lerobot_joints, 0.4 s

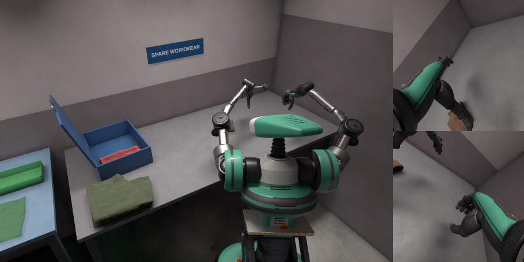R joints 129 43 -83 78 -95 69 -161, 708 -185 203, 13 5 -99, 94 31 14, 43, tips 15 18 124, 21 76 125, 4 76 125, -12 76 122, -28 78 109. L joints 127 11 -81 47 71 -74 33, 770 56 200, 10 -1 -99, -99 8 -10, 96, tips 15 36 106, 21 -130 107, 4 -131 108, -13 -131 104, -31 -124 85. Torso joints 90. Base. Camera -804 288 1003, 83 7 -55, 5 -100 -4
{"right_j1.pos": 128.6, "right_j2.pos": 43.3, "right_j3.pos": -83.3, "right_j4.pos": 77.9, "right_j5.pos": -94.5, "right_j6.pos": 68.6, "right_j7.pos": -161.1, "right_grip.pos": 44, "right_thumb_x.pos": 14.9, "right_thumb_y.pos": 18.1, "right_thumb_z.pos": 124.1, "right_index_x.pos": 20.9, "right_index_y.pos": 75.6, "right_index_z.pos": 125.1, "right_middle_x.pos": 4.0, "right_middle_y.pos": 75.8, "right_middle_z.pos": 125.4, "right_ring_x.pos": -12.3, "right_ring_y.pos": 75.8, "right_ring_z.pos": 121.6, "right_little_x.pos": -27.9, "right_little_y.pos": 77.9, "right_little_z.pos": 109.0, "left_j1.pos": 127.1, "left_j2.pos": 10.9, "left_j3.pos": -81.0, "left_j4.pos": 47.1, "left_j5.pos": 71.1, "left_j6.pos": -73.5, "left_j7.pos": 32.7, "left_grip.pos": 100, "left_thumb_x.pos": 14.6, "left_thumb_y.pos": 36.4, "left_thumb_z.pos": 106.0, "left_index_x.pos": 21.2, "left_index_y.pos": -129.6, "left_index_z.pos": 107.0, "left_middle_x.pos": 3.8, "left_middle_y.pos": -130.6, "left_middle_z.pos": 108.0, "left_ring_x.pos": -12.8, "left_ring_y.pos": -130.6, "left_ring_z.pos": 104.2, "left_little_x.pos": -30.6, "left_little_y.pos": -123.7, "left_little_z.pos": 85.1, "t1.pos": 90.5, "forward.pos": 0.0, "left.pos": 0.0, "turn_left.pos": 0.0}

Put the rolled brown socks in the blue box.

{"right_j1.pos": 128.6, "right_j2.pos": 43.3, "right_j3.pos": -83.3, "right_j4.pos": 77.9, "right_j5.pos": -94.5, "right_j6.pos": 68.6, "right_j7.pos": -161.0, "right_grip.pos": 44, "right_thumb_x.pos": 14.8, "right_thumb_y.pos": 18.2, "right_thumb_z.pos": 124.1, "right_index_x.pos": 20.9, "right_index_y.pos": 75.7, "right_index_z.pos": 125.1, "right_middle_x.pos": 4.0, "right_middle_y.pos": 76.7, "right_middle_z.pos": 125.3, "right_ring_x.pos": -12.8, "right_ring_y.pos": 76.1, "right_ring_z.pos": 121.4, "right_little_x.pos": -28.0, "right_little_y.pos": 77.2, "right_little_z.pos": 109.4, "left_j1.pos": 126.9, "left_j2.pos": 12.8, "left_j3.pos": -81.2, "left_j4.pos": 49.5, "left_j5.pos": 70.4, "left_j6.pos": -74.1, "left_j7.pos": 34.4, "left_grip.pos": 100, "left_thumb_x.pos": 14.8, "left_thumb_y.pos": 36.6, "left_thumb_z.pos": 105.8, "left_index_x.pos": 21.2, "left_index_y.pos": -129.5, "left_index_z.pos": 107.1, "left_middle_x.pos": 3.9, "left_middle_y.pos": -130.6, "left_middle_z.pos": 108.0, "left_ring_x.pos": -12.7, "left_ring_y.pos": -130.6, "left_ring_z.pos": 104.1, "left_little_x.pos": -31.0, "left_little_y.pos": -124.9, "left_little_z.pos": 83.4, "t1.pos": 90.5, "forward.pos": -0.1, "left.pos": 0.1, "turn_left.pos": 0.0}
